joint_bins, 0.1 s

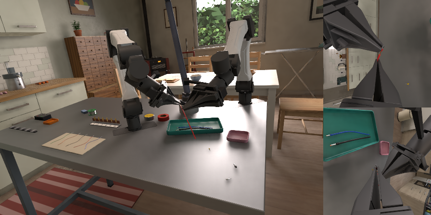R joints 2 -22 131 50 45 33, 260 -158 147, 24 71 -66, 29 60 75, 4. L joints 51 13 120 -16 73 82, 300 -145 134, 30 -85 -43, -16 40 -90, 2. Camera 889 -392 346, -92 25 -30, 30 95 -11

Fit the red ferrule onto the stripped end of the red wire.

128 128 128 128 130 128 0 128 128 128 128 126 127 0
